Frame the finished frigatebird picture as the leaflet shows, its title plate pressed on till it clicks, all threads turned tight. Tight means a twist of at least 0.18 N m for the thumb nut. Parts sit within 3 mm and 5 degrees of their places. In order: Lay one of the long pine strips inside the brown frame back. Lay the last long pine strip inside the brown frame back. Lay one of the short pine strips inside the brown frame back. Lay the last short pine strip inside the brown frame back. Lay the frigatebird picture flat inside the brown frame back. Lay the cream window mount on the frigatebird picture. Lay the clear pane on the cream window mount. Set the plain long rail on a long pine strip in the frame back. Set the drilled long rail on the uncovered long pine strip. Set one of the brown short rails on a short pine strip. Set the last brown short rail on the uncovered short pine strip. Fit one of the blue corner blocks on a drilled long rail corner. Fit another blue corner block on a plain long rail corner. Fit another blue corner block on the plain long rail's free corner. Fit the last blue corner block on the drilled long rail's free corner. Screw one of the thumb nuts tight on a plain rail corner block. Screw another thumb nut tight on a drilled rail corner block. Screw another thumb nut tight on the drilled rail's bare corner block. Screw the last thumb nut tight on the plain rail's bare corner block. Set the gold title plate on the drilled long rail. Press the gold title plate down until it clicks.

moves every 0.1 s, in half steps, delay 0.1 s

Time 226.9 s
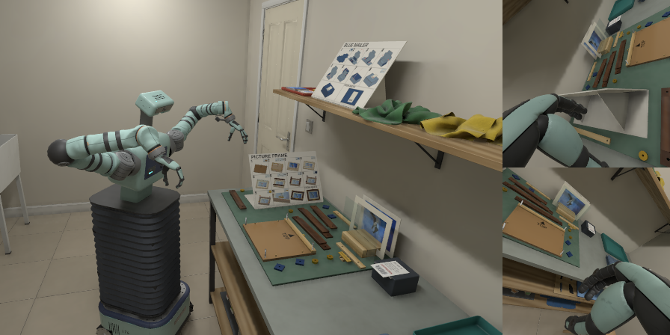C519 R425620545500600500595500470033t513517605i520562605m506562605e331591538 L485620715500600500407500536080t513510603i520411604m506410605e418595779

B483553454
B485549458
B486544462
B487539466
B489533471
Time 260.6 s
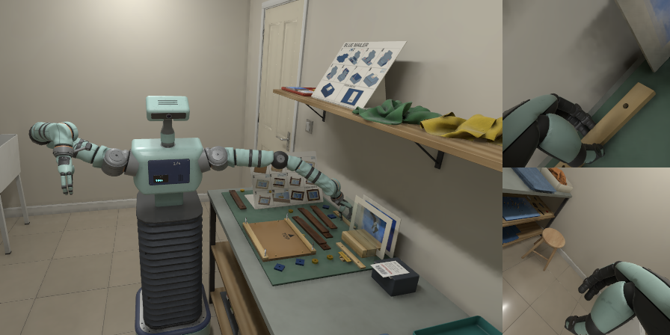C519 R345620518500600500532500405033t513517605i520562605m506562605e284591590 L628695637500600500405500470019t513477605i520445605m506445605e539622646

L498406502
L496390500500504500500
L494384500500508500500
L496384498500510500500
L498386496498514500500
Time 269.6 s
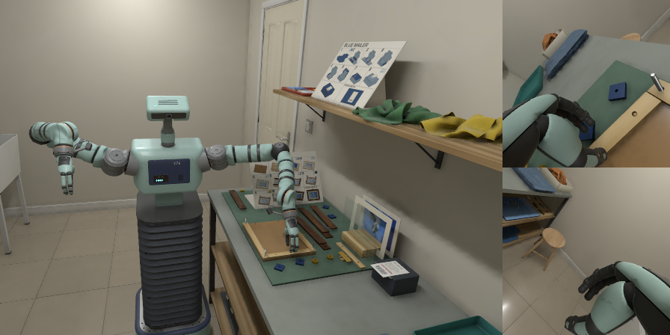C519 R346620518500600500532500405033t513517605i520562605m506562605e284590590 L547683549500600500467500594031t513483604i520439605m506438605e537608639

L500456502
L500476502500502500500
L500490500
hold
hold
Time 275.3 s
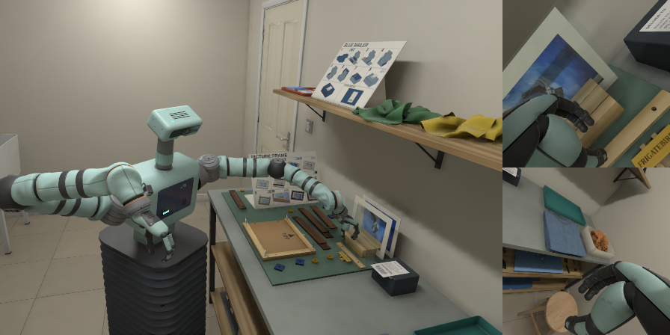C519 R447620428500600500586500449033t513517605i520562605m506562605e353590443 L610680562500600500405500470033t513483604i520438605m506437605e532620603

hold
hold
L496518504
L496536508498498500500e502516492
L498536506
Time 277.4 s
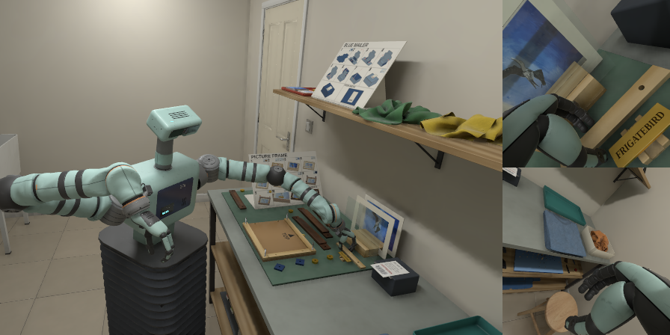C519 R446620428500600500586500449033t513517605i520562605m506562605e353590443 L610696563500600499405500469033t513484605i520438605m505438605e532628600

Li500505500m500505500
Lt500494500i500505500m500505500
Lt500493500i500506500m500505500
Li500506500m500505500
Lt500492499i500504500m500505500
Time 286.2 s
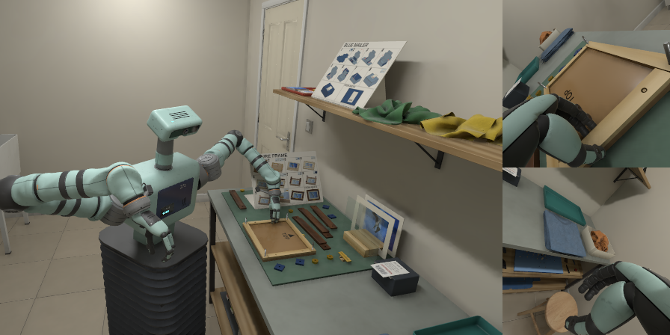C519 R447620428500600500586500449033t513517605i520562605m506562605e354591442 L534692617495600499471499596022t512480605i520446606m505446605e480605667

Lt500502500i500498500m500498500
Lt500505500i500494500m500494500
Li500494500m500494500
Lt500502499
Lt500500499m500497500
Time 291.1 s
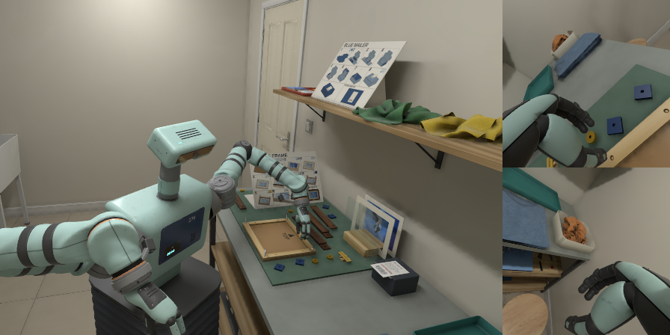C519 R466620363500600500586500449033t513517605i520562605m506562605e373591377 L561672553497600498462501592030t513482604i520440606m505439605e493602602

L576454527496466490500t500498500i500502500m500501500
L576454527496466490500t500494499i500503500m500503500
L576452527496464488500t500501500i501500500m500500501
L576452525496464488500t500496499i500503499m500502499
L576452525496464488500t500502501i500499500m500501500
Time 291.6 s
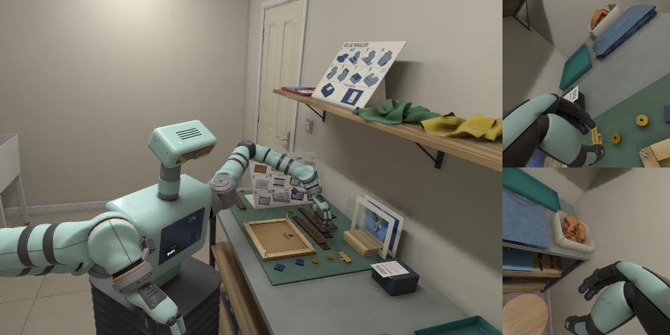C519 R466620363500600500586500449033t513517605i520562605m506562605e373591377 L582660560507600494435509575023t513478604i520443605m505441605e498600600

L578452525496464488500t500497500i500502500m500502500
L578452525496464488500t501493498i500504499m500504499
L576454525496464488500t500501500i500499500m500500501
L576454525496464488500
L578452525496464488500m500498501
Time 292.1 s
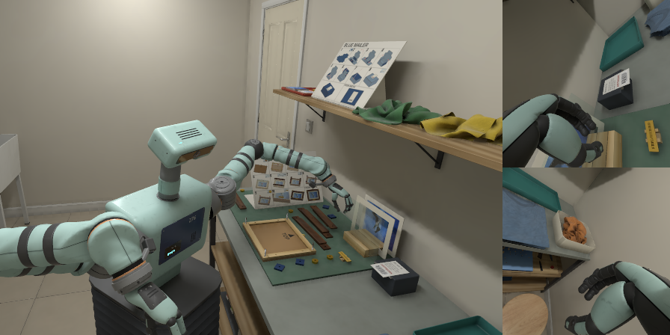C519 R466620363500600500586500449033t513517605i520562605m506562605e373591377 L604647567519598494415519549018t513475603i520445605m505444605e507598596

L578452525496466488500
L576452525496466488500
L576454525496464488500
L578454525496462488500
L578454525498464488500
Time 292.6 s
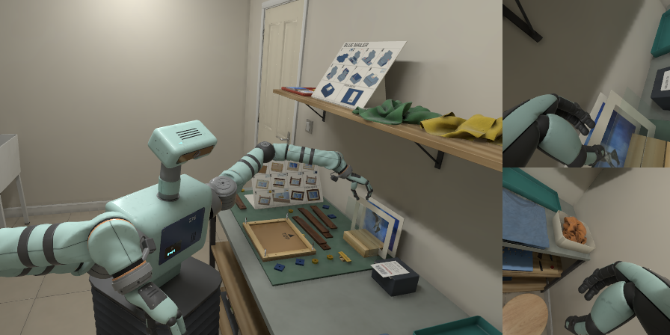C519 R466620363500600500586500449033t513517605i520562605m506562605e373591377 L626635574529596498406529518024t513479604i520442605m505442606e521600589

L576454525498464488500
L572462523498464488500
L566478521498464488500
L548516515500464488500e541512455
L528552508502466490500e526512472
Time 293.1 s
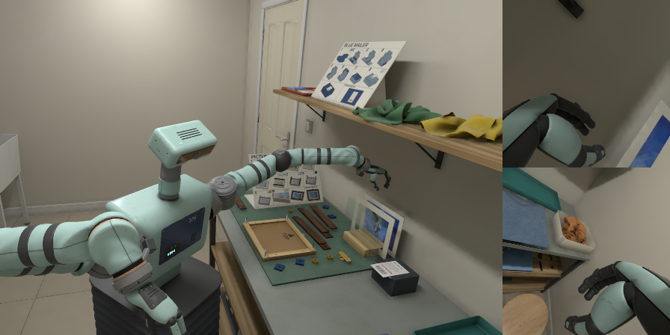C519 R466620363500600500586500449033t513517605i520562605m506562605e373591377 L646628580537593505408537486024t513479604i520442605m505442606e535604576

L510560504502476492500
L498552502502484494500
L494530500
hold
hold
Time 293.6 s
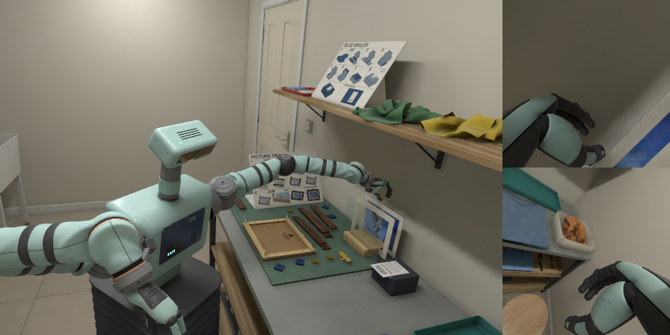C519 R466620363500600500586500449033t513517605i520562605m506562605e373590378 L648641581540591513414542471024t513479604i520442605m505442606e536607575

hold
hold
hold
L496494498
hold
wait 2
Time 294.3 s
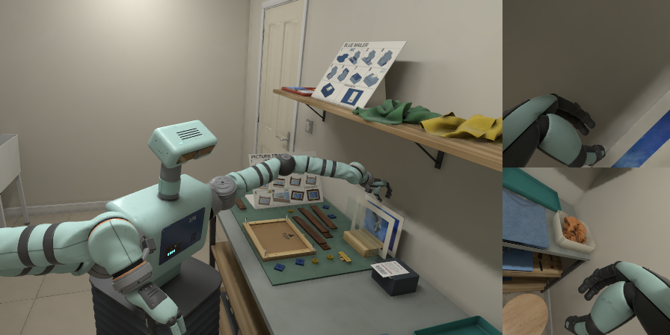C519 R466620363500600500586500449033t513517605i520562605m506562605e373590378 L648640580540591513414542471024t513479604i520442605m505442606e536606575

L502512502
L506530502
L506534502502500500500
L502532502
L498528500
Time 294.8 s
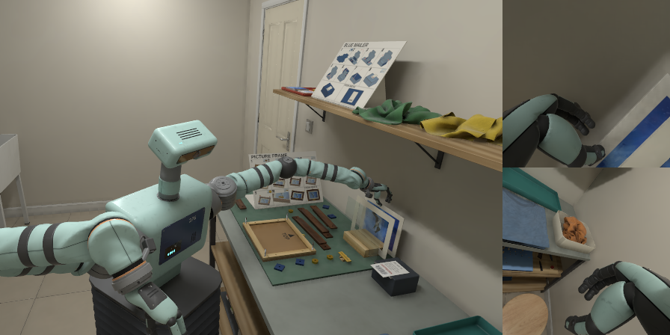C519 R466620363500600500586500449033t513517605i520562605m506562605e373591378 L650648581540591514414542472024t513479604i520442605m505442606e538609574

L496524500
L496512500
hold
hold
Lt500498500i500502500m500503499
Lt500496500i500504500m500506499
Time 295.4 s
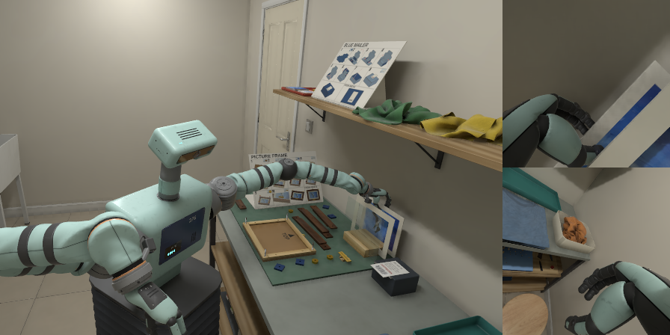C519 R466620363500600500586500449033t513517605i520562605m506562605e373590378 L650651581540591514414542472023t513479604i520443605m505443605e538611574

Lt500496500m500505500
Lt500496500i500504500m500504500
Lt500497500i500504500m500504500
Lt500497500i500504500m500505500
Lt500497500i500504500
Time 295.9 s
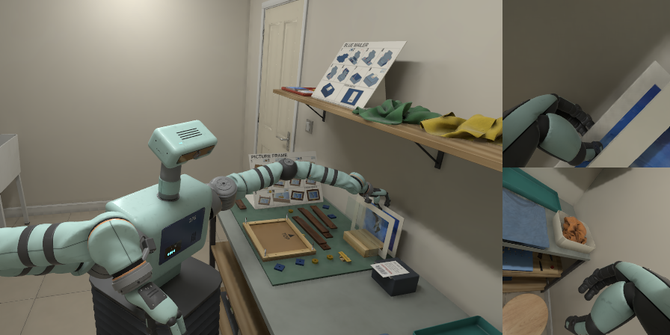C519 R466620363500600500586500449033t513517605i520562605m506562605e373590378 L650651581540591514414542472011t513473604i520449605m505450605e538611574

Lt500496500i500504500m500505500
Li500504500m500505500
Lt500496500i500505500m500505500
Lt500496500i500505500m500504500
Lt500501500i500505500m500500499
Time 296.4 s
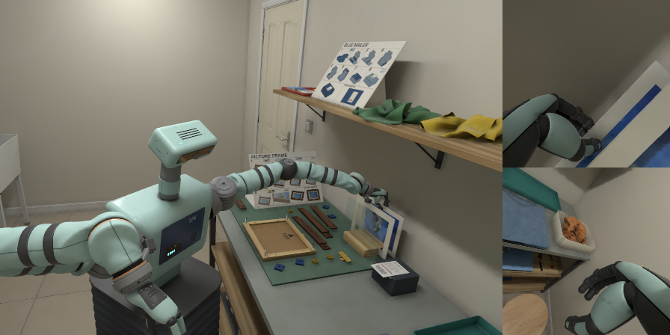C519 R466620363500600500586500449033t513517605i520562605m506562605e373590378 L650651581540591514414542472002t513469605i520455606m505456606e538611574

Lt500495498i499502499m500503498
Lt501489496i499504498m499506497
L498498500t502483493i498505496m499508496
Lt502484494
Li498506498m500508496
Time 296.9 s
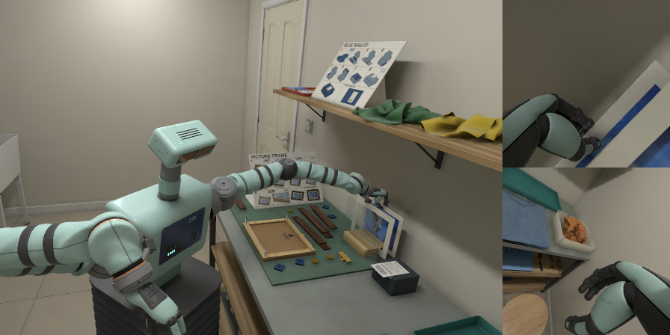C519 R466620363500600500586500449033t513517605i520562605m506562605e373590378 L650652581540591514414542472000t513467603i520456604m505456605e539611574

Li499506498
hold
L496492500
L496478500
L498462500
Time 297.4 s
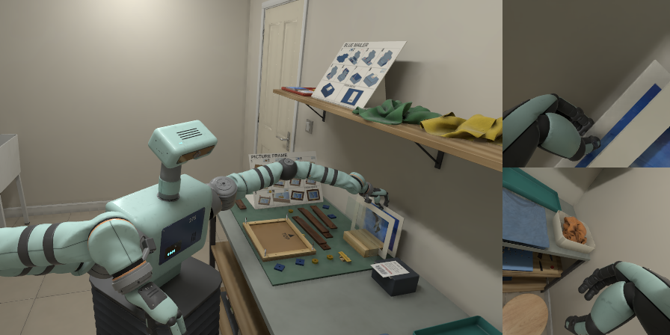C519 R466620363500600500586500449033t513517605i520562605m506562605e373590378 L650650581540591514414542472000t513467604i520456605m507456605e538610574

L498452500
L496446498
L496450500
L496460500
L496476500
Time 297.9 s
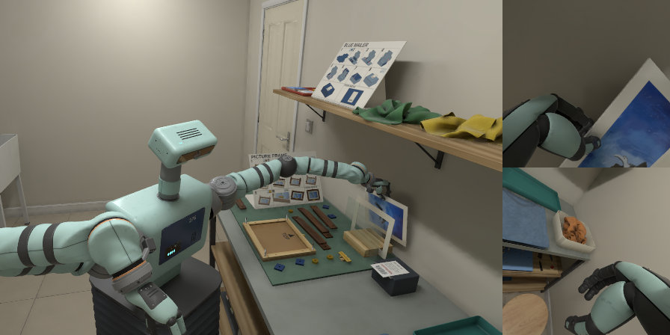C519 R466620363500600500586500449033t513517605i520562605m506562605e373590378 L649638581540591514414542472000t514468604i520456605m506457605e538607574

hold
hold
L498496500
hold
L496490500
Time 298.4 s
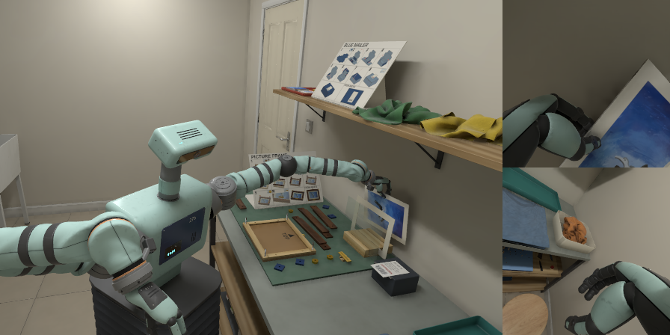C519 R466620363500600500586500449033t513517605i520562605m506562605e373590378 L650638581540591514414542472000t514468604i520456605m506457605e538607574

L494466498500500498500
L492436498500500496500
L488408498502500494500
L486392496502500494500
L486388496502500494500e502466486
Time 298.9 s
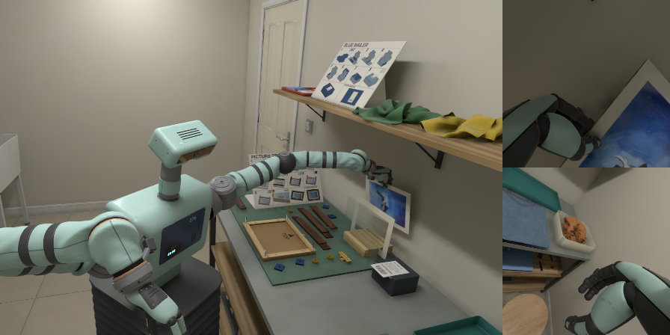C519 R466620363500600500586500449033t513517605i520562605m506562605e373590378 L648620581543589514415545472000t514468604i520456605m506457605e536602574

L488390498502500494500
L490408498502500494500
L492432498
L494462500
hold
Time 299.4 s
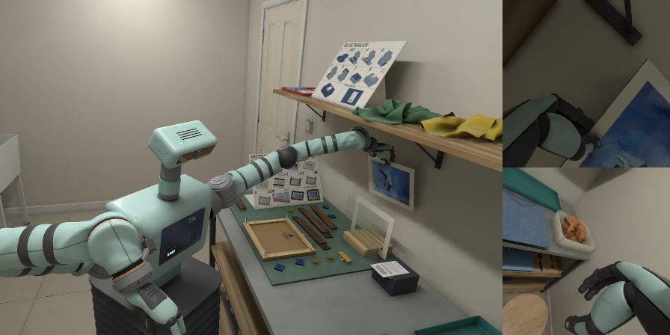C519 R466620363500600500586500449033t513517605i520562605m506562605e373591378 L646599580546588515417548473000t514468604i520456605m506457605e537596570

hold
hold
hold
hold
B495502500
Lt500486495 B486507500
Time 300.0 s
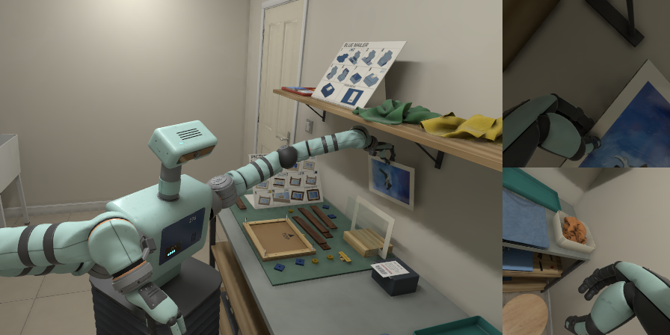C519 R466620363500600500586500449033t513517605i520562605m506562605e372591378 L646599580546587515417549473000t514468604i520456605m506457605e536596570

L494494506500500498500 B476512500
B467517500
B459521500
B453524500
B447527500
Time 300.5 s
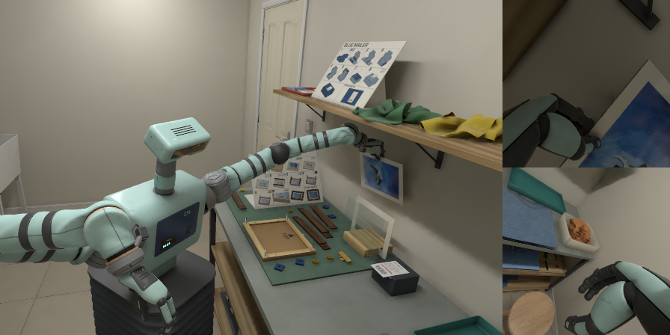C519 R456620379500600500586500449033t513517605i520562605m506562605e361590397 L637599597547587516417549473000t514468604i520456605m506457605e525596590

B444529499
B442530499
B441530500
B442529500
B446527500
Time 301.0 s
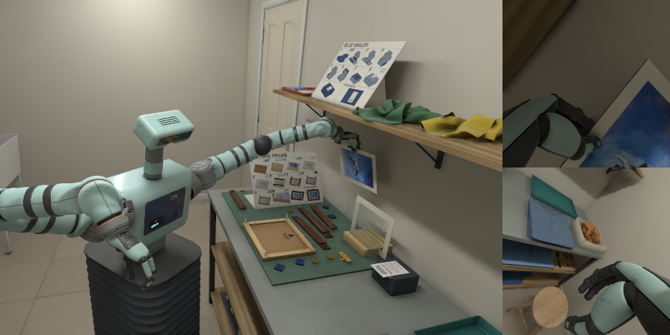C519 R438620410500600500586500449033t513517605i520562605m506562605e343590428 L619599627547587515417549473000t514468604i520456605m506457605e508596620

B451525500
B457522500
B465518500
B474513500
B483509500
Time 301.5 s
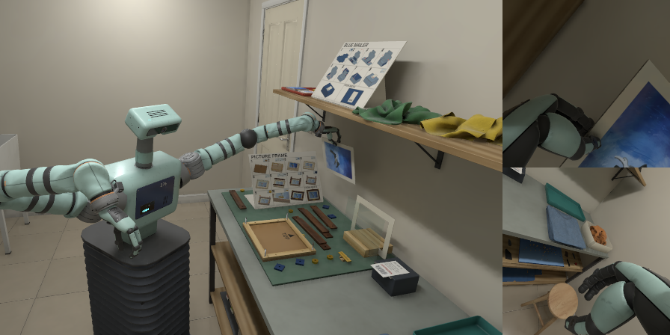C519 R425620433500600500586500449033t513517605i520562605m506562605e331591448 L606599650547587515417549473000t514468604i520456605m506457605e496596640

hold
hold
hold
hold
hold
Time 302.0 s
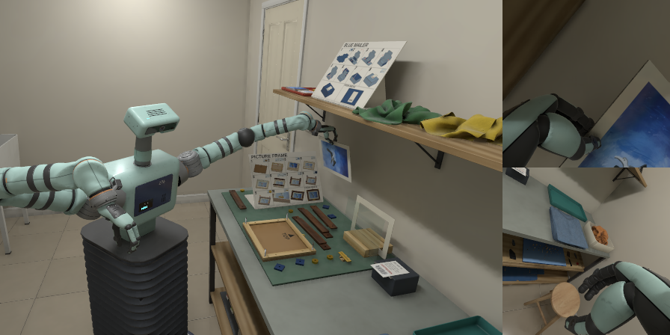C519 R424620434500600500586500449033t513517605i520562605m506562605e330591450 L605600651546587516417549473000t514468604i520456605m506457605e495596642

hold
R494496504 L474504486498500502500
L457516459498500506500
L441524445498500510500
L431528435496500512500
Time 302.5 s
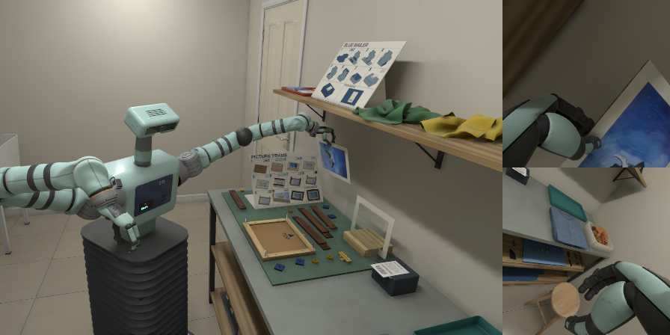C519 R424620436500600500586500449033t513517605i520562605m506562605e330591450 L599602647544589515416546472000t514468604i520456605m506457605e489597650

L425528433496500514500
L423530433496502514500
L423530433494502514500
L423530433494500516500
L425532433496500516500t500485494i499505498
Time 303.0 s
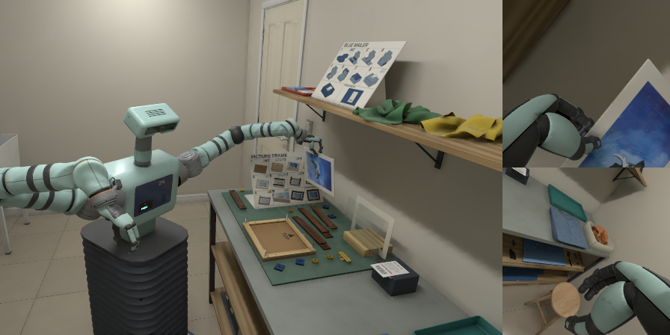C519 R423620435500600500586500449033t513517605i520562605m506562605e330591450 L579611629534593511411536471000t514468604i520456605m506457605e482597658

L425532433496500514500
L425530433496500514500
L425530433496500516500
L425530433496500516500
L425532433494500514500
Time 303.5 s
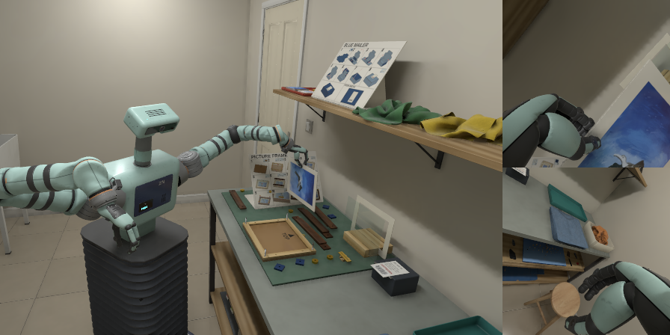C519 R423620435500600500586500449033t513517605i520562605m506562605e330591450 L558621610522597508407523470000t514468604i520456605m506457605e481597658

L425532433494500514500
L425532433496502514500
L425530431496502514500e522490474
L425530433496500516500e524486468
L425530433496500516500
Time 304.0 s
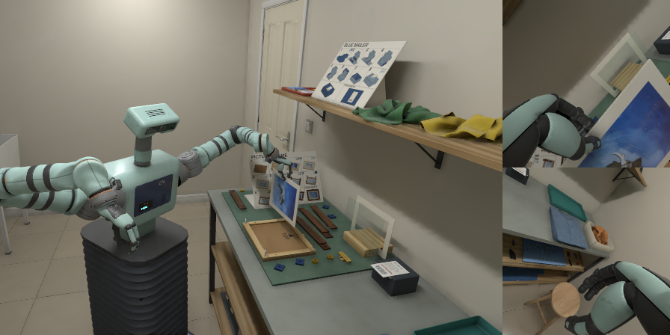C519 R423620435500600500586500449033t513517605i520562605m506562605e330591450 L538631592510599503405511470000t514468604i520456605m506457605e486595653

L429530435496500514500
L441524447496500512500
L457516463496500508500
L474508482498500504500
hold
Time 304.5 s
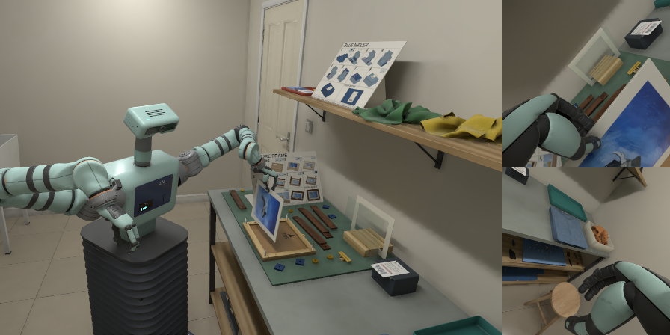C519 R423620435500600500586500449033t513517605i520562605m506562605e330591450 L523638578501600500405501470000t514468604i520456605m506457605e491593645

L498496500500500502500
hold
hold
L498498502
hold
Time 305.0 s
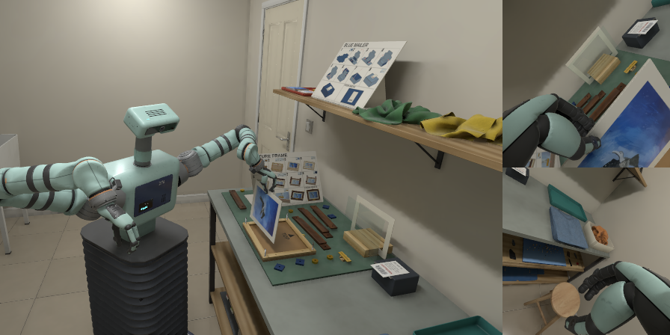C519 R423620435500600500586500449033t513517605i520562605m506562605e330591450 L522638577500600501405500470000t514468604i520456605m506457605e491593645

L494500502498504500500
L490504502496510498500
L486512504496512498500
L486520504494512498500
L488526504496510500500
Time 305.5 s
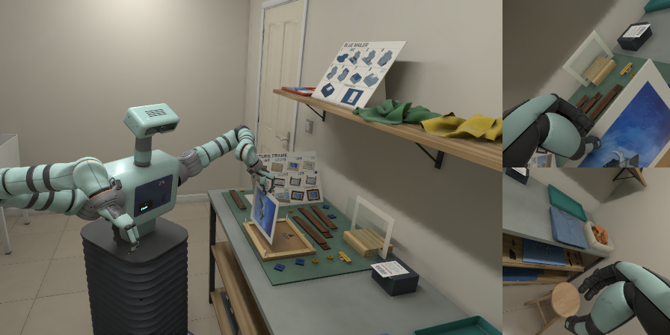C519 R423620435500600500586500449033t513517605i520562605m506562605e330591450 L521641577501600498403501476000t514468604i520456605m506457605e489595648

L494528502498506500500
L498520502
L498508502
hold
hold
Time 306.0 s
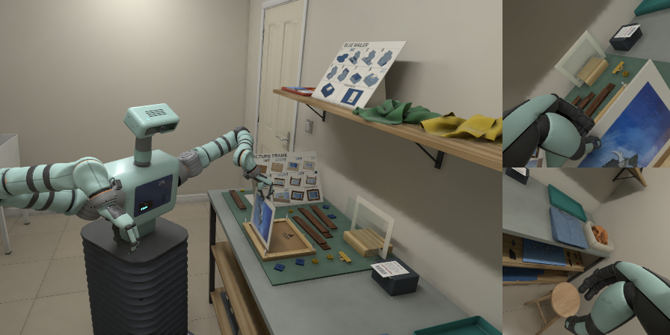C519 R423620435500600500586500449033t513517605i520562605m506562605e330591450 L520647578501600496402501480000t514468604i520456605m506457605e489596649

hold
hold
hold
L500498502
hold
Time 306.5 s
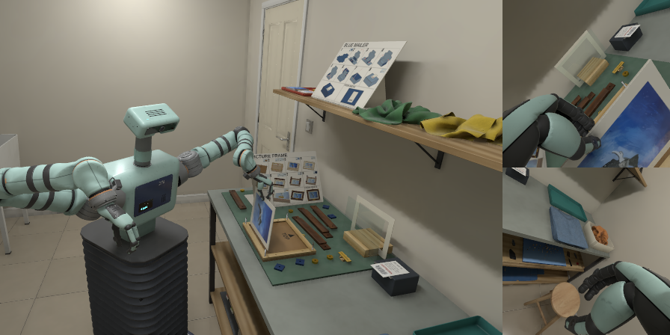C519 R423620435500600500586500449033t513517605i520562605m506562605e330591450 L520646578501600496402501480000t514468604i520456605m506457605e489596649

hold
hold
L498500500t500486495i499503499m498506497
L498502498t500487495
L498506498t500488496m499505498
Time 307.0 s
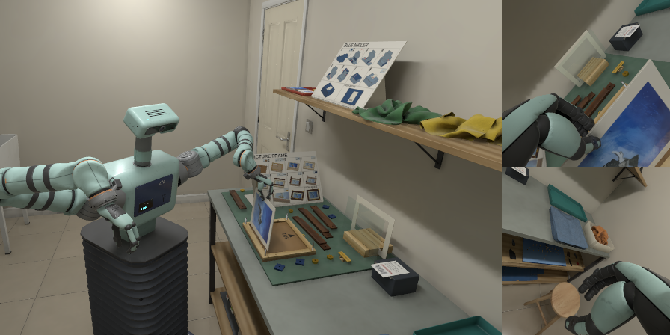C519 R423620435500600500586500449033t513517605i520562605m506562605e330591450 L520647578501600496402501480000t514467604i520456605m505457605e490596649

L498508502t500489496m500504499
L498506506
Lt500490496m499504498
L498502502502500502500i499503499m499505497
L500508496
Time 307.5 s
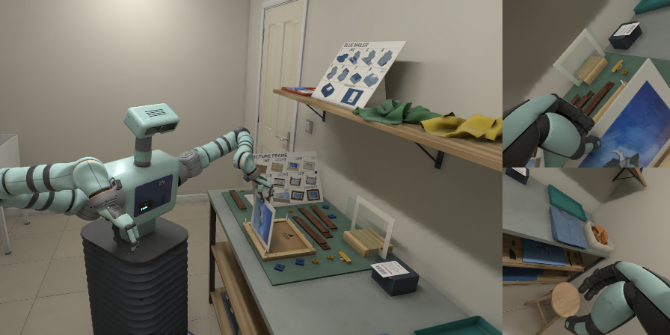C519 R423620435500600500586500449033t513517605i520562605m506562605e330591450 L520649578501600497402500480000t513468604i520455605m505457605e490597649

L500508492504500500500m500504498
L504504494504500502500m500503498
L524504504500498510500
L544508515496498520500
L558514521492498524500
